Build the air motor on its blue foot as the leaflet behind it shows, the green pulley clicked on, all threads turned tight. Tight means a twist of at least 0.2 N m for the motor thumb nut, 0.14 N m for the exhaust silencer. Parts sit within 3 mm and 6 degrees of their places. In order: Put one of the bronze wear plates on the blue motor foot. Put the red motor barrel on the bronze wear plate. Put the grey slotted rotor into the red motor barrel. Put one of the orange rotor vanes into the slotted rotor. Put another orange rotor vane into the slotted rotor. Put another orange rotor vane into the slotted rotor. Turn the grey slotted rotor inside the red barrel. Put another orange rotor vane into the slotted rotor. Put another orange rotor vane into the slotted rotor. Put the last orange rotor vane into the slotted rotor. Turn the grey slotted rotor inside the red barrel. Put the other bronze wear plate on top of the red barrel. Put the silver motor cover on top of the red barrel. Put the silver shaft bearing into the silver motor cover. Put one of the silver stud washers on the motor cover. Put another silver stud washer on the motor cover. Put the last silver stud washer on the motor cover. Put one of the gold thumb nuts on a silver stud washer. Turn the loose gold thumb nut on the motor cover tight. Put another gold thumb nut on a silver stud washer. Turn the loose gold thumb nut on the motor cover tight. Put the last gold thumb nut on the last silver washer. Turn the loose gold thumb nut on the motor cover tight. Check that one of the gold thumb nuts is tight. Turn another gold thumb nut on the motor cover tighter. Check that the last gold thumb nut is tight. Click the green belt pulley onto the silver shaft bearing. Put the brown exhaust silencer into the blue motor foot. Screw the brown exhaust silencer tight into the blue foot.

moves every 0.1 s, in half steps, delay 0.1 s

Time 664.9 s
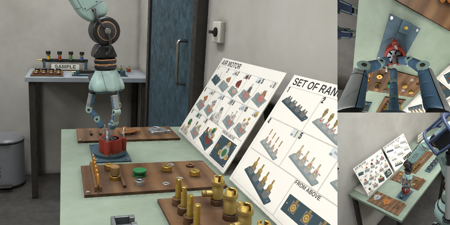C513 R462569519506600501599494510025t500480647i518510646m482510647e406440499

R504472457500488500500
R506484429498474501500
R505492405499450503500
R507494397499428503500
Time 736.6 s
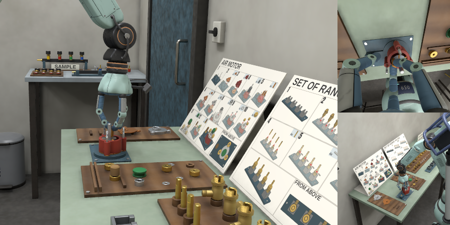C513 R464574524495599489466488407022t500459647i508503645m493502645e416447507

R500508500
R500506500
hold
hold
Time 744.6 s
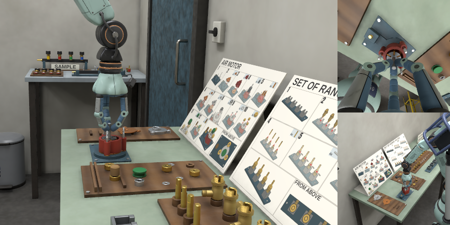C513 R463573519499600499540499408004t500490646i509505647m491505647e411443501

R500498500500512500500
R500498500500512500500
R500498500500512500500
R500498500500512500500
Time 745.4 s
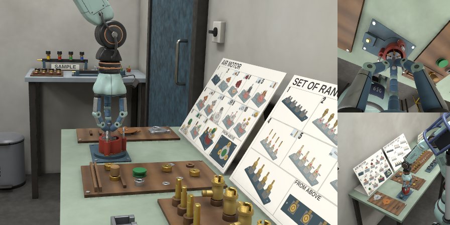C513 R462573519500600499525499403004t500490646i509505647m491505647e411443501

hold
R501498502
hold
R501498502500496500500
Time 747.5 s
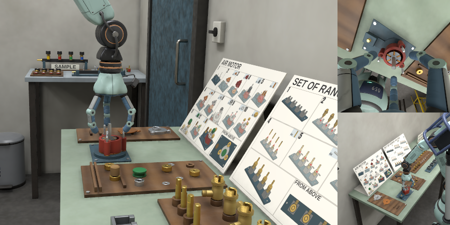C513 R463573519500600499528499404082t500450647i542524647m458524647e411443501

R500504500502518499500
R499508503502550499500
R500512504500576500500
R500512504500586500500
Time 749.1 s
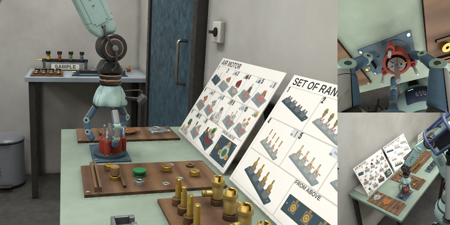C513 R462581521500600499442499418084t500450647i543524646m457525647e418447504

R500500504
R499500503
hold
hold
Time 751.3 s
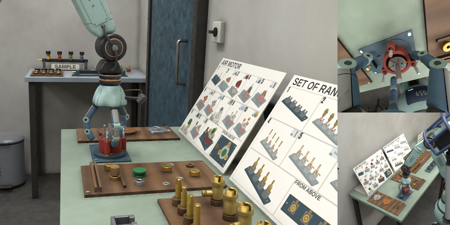C513 R462581521500600499442499418084t500450647i543525647m457525647e417447504

hold
hold
hold
R499480503t500503500i497498500m503498500
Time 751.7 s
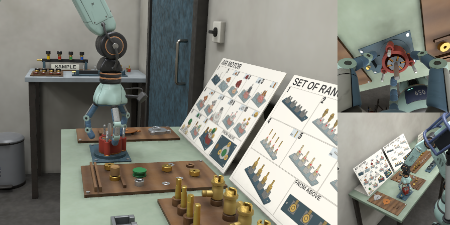C513 R463580521500600499442499418084t500450647i543525647m457525647e417446504

R502458511t500508499i490494499m510494499
R504444537t500504500i496497500m505497500
R509442567500498500500t500499500i502501500m498501500
R514456595500496500500
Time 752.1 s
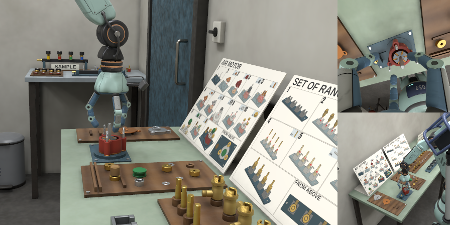C513 R463571526500600499442500418071t500455646i537521646m463521646e412444503

R515476608500496500500
R515492613502496499500
R516502614502494499500
R514516611503494501500
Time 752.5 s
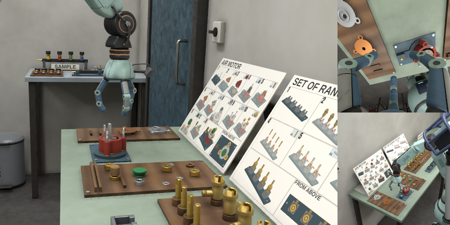C513 R466566549501600499445500416079t500452646i541524646m459524647e413446510

R514530607503494501500
R514552588
R510570566502498499500
R506564536502498499500
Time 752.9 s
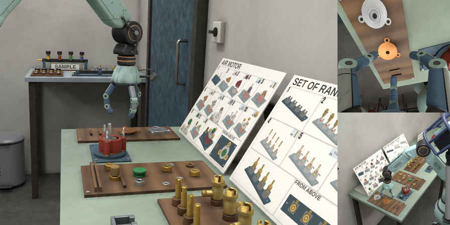C513 R469575571500600499448499415080t500452646i541524646m459524647e420455524

R501548513
R498526501
R500508500
hold
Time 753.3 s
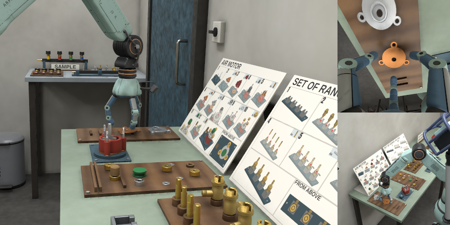C513 R470583574500600500449500414080t500452646i541524646m459524647e424462530

hold
R502514499
R503528498
R502532499
R500528500
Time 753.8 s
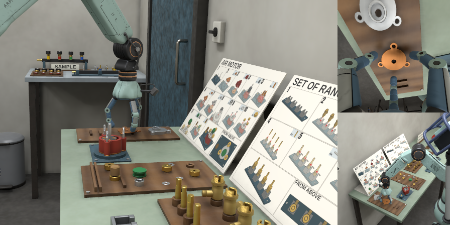C513 R470586574500600500449500414080t500452646i541524646m459524647e425463531

R500516500
hold
hold
Rt500512500i490494500m510494500
hold
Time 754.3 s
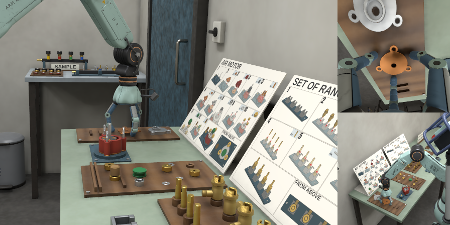C513 R470589574500600500449500414080t500452646i541524646m458524646e427465532

Rt500511500i490494500m511494500
Rt500501500i499500500m501500500
Rt500505499i493496499m506497499
Rt500510497i487492497m512493497
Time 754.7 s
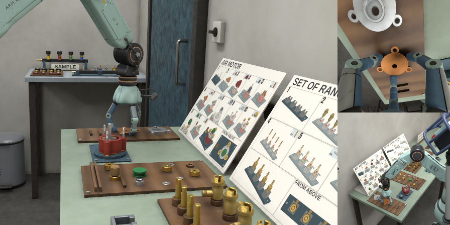C513 R470589574500600500449500414062t500463646i535520646m465520646e427465532

Rt500513496i483490495m516491495
hold
Rt500511497m515492496
Ri485491496m515493496
hold
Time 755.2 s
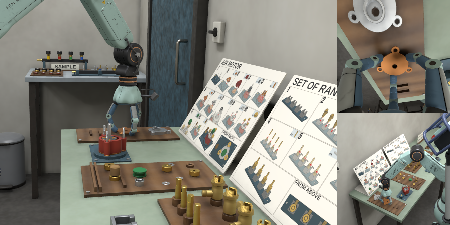C513 R470589574501600500449500414058t500465646i533519646m467518645e427465532

hold
R500486500
R499464498501498502500
R497436488500496500500
R496416470500492500500
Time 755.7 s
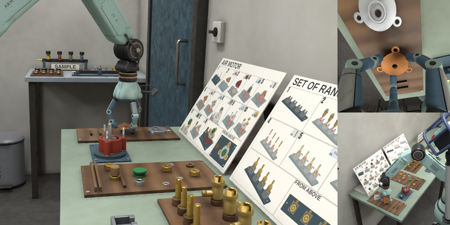C513 R470584573500600500449500414058t500465646i533519646m467518645e425463530

R493418443500488500500i484491495m515494496
R490432419500486500500
R489452401500482500500
R487472391500480500500
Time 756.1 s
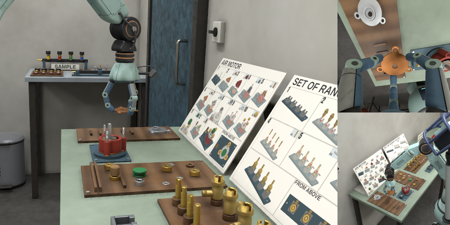C513 R468568560501600501458501409058t500465646i534519646m467518645e418451519

R485490387499480498500
R487498386499480498500
R487502391498484501500
R487506398498488501500
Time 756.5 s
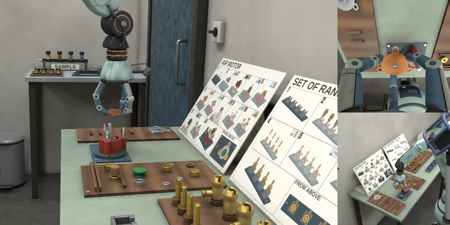C513 R465566535502600501472502404058t500465646i534519646m467518645e410444506

R491508424
R494510452497498499500
R497506476m515495496
hold
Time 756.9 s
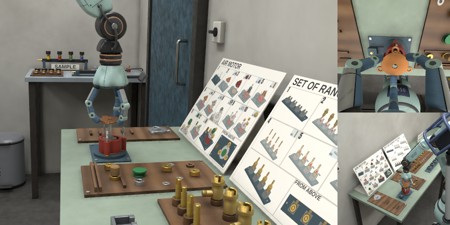C513 R463568520502600501476501403058t500465646i534519646m467518645e408441500

hold
hold
R500506500498502501500
R500510500
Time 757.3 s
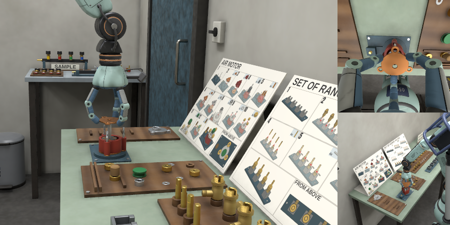C513 R463568520502600500476501403058t500465646i534519646m468519645e407441500

R500510500498502501500t500510497i483493495
R500510500
R500510500
R500508500
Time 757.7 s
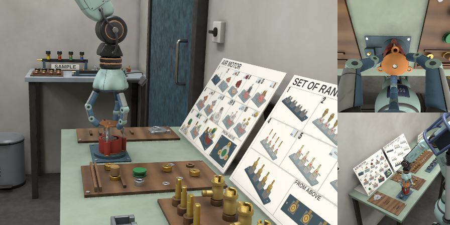C513 R463570520501600499474499403058t500465646i534519646m467519645e409442501

R500510500
R500510500
R500508500
R500508500
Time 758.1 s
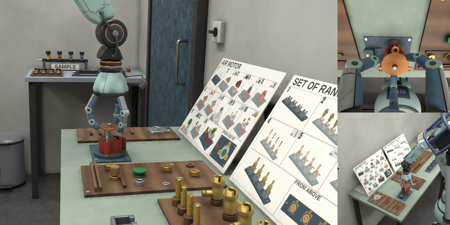C513 R463572520501600499475499403058t500465646i533519646m467519645e411443501

R500510500
R500514500
R499518498
R499522498
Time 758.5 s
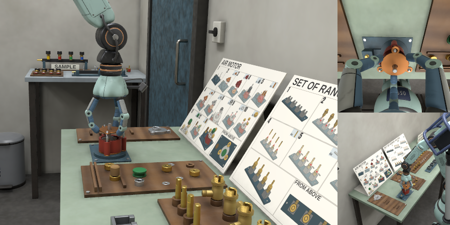C513 R463575520501600499475499403058t500465646i533519646m467519645e413444502

R500522500
R500518500
R500514500
R499508498
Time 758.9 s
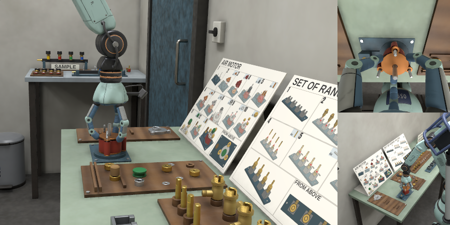C513 R463579520501600499475499403058t500465646i533519646m467519645e416446503

R499504498
hold
hold
Rt500507499i487494497m511495498
Rt500502499i495498499m504498499
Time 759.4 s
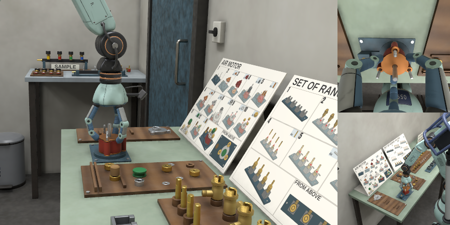C513 R463580520501600500474500403058t500465646i533519646m467519645e416446503

Rt500499500i501501500m499501500
Rt500497500i503502500m498502500
R500502500t500496500i504503500m496503500
Rt500488500i508505500m492506500
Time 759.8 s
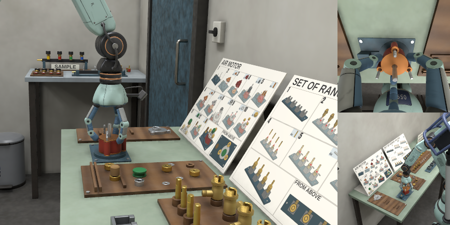C513 R463580520501600499474500403063t500462646i535521646m465520646e417446503

Ri506503501m494504501
Rt500493501m496502501
Ri501500500
hold
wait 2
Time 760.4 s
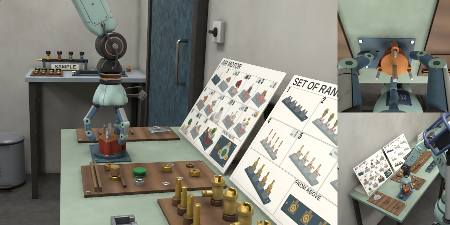C513 R463580520501600499475499403081t500451647i542524646m458524647e417446503

R502478503500498500500
R507456512500492500500
R517442536500476500500
R531438563501460502500
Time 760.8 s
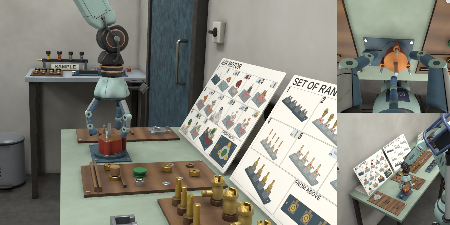C513 R464574522501600499479499402081t500451647i542524646m458524647e414444503

R545450585501440502500
R551470595500426500500
R554484600500412500500
R553494601501406502500
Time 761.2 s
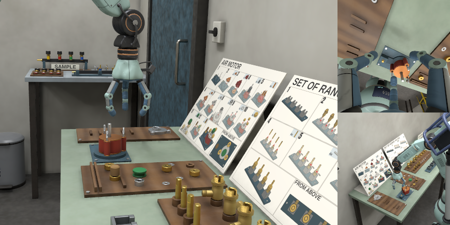C513 R474564541501600499528499404081t500451647i542524646m458524647e415446508

R554502603501402502500
R554508603502402499500
R553520601502408499500
R551534595502418499500
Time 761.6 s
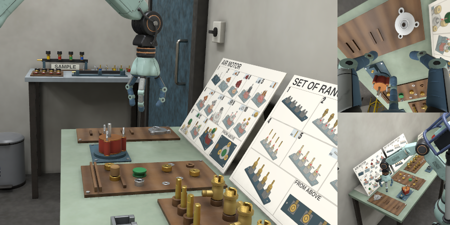C513 R486565563500600499585500447081t500451647i542524646m458524647e424456519

R543554582502436499500
R533568562502456499500
R520562537502474499500
R509548515
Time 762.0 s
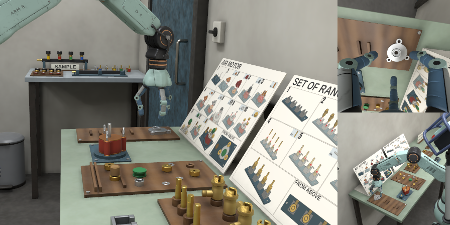C513 R494577579500600499599500488081t500451647i542524646m458524647e434472532

R502526503502498499500
hold
R501502497
hold
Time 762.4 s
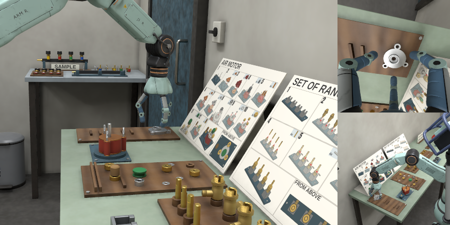C513 R495582581500600500600500491081t500451647i542524646m458524647e436477534

hold
hold
R502516499
R506532499
R504534500
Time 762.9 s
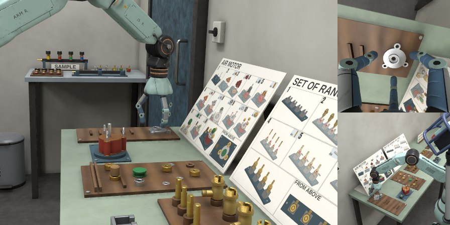C513 R495583580500600500600500490081t500451647i542524646m458524647e437477534

R502528499
R499516498
hold
R500502500
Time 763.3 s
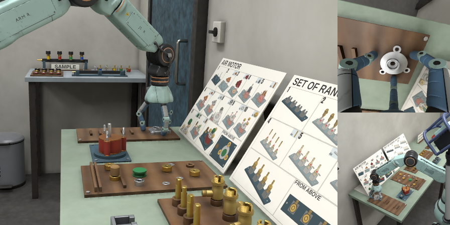C513 R496589580500600500600500490081t500451647i542524646m458524647e438480535

hold
Rt500506500i495497500m505497500
Rt500512500i490494500m510494500
R500502500500500500500t500512500i490494500m510494500
Rt500502500i497499500m503498500
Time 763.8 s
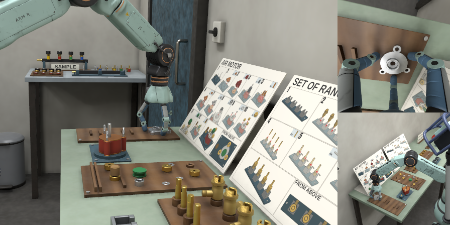C513 R496589580500600500600500490067t500460647i536521646m463521647e438481535

Rt500507498i491495498m509495498
R500502500t500513496i483490495m516491495
Rt500517495i479487493m520489493
hold
hold
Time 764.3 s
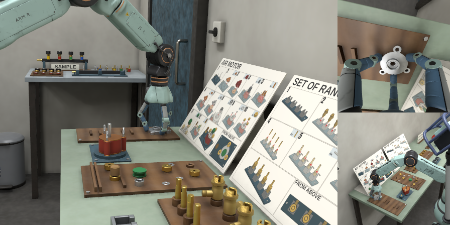C513 R496589580500600500600500490058t500463646i533520646m469518646e438480535

R500486500i480487493m517490494
R499468498
R496444493500498500500
R490428483500496500500
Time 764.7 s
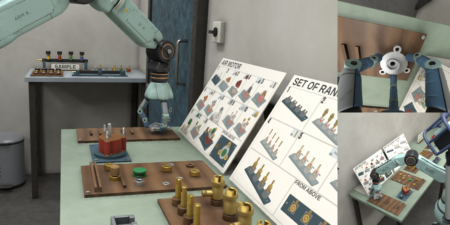C513 R496585580500600500600500491058t500463646i533519646m468518646e437479534

R480420463500492500500
R469424442500488500500
R462442427500486500500
R456458417498484501500
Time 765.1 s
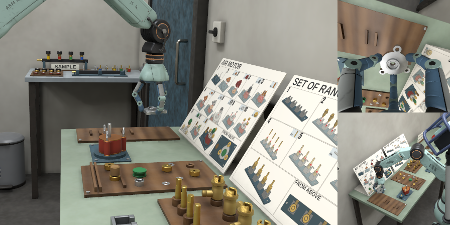C513 R491569570501600500600499498058t500463646i533519646m468518646e431465527

R453474412498482501500i481486493m518491494
R452486410499480503500
R450494406499482503500
R451498408498482501500
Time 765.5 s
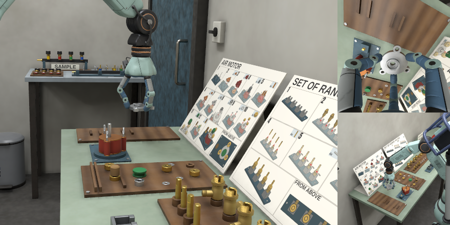C513 R480564551500600500599500511058t500463646i533519646m469518646e421452515

R451500408500484500500
R452502410500486500500
R453502412498490501500
R458504420498492501500
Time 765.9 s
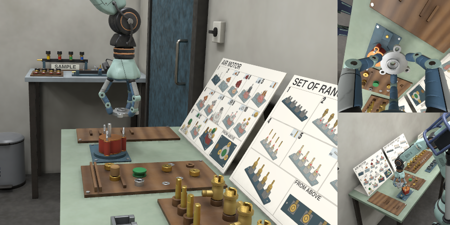C513 R469564531501600501597499523058t500463646i533519646m469518646e412444505

R468506440
R480508463
R492506484
hold
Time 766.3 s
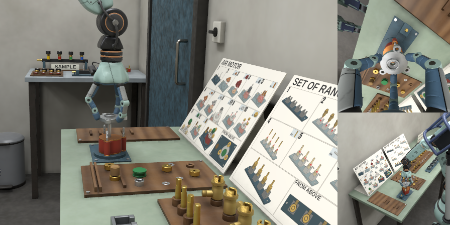C513 R463566519500600501597499525058t500463646i533519646m469518646e406441499

hold
hold
R500504500
R502510499
R502512499
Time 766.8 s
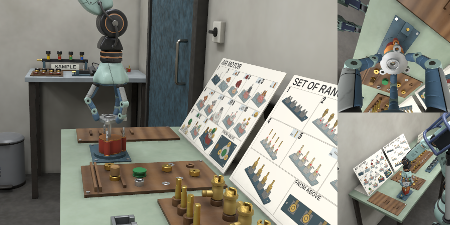C513 R463566519500600500597500525058t500463646i533519646m469518646e407441499

R500510500
R500508500
R500508500i480485492
R500508500
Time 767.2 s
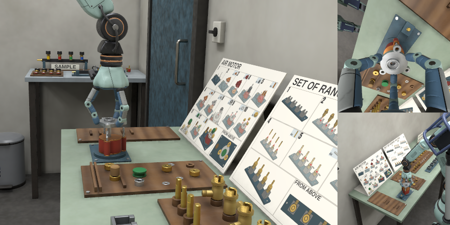C513 R463568519500600500597500525058t500463646i533519646m469518646e409442500

R500508500
R500508500
R500508500
R500510500
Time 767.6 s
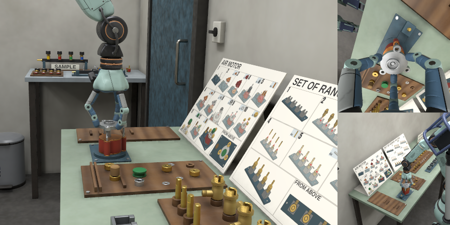C513 R463570519500600500597500525058t500463646i533518646m469518646e410442500

R500514500
R500518500
R500520500
R500520500
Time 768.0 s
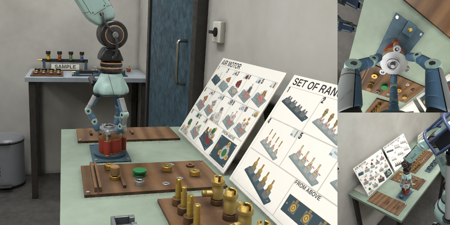C513 R463573519500600500597500525058t500463646i533518646m469518646e412443501

R499516498
R500512500
R498508501
hold
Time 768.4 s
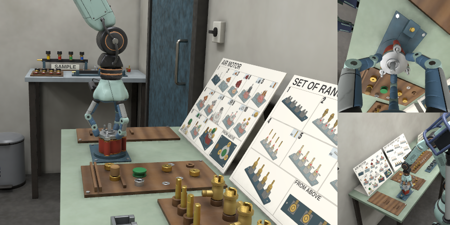C513 R463577519500600500597500525058t500463646i534518646m469518646e415445502

hold
Rt500508498i490493497m508495498
Rt500500499i499500500m500500501
Rt500498500i502501500m498501500
Rt500496500i503502500m497502500
Rt500492500i507504500m492504499
